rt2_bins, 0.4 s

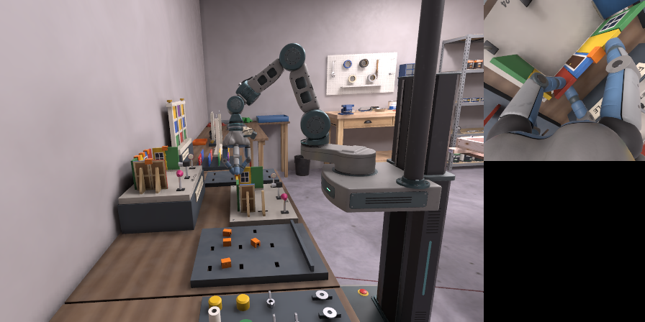R 499 -67 96, 1 26 -97, 100 6 3, 1, tips 0 -9 156, 98 0 156, 0 11 157, -109 0 151. Base. Camera 421 988 402, 5 -97 -24, -100 -4 -5

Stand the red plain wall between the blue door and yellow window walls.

0 128 128 129 128 128 128 242 128 107 140 128 128 128 128 159 149 128 128 128 128 128 128
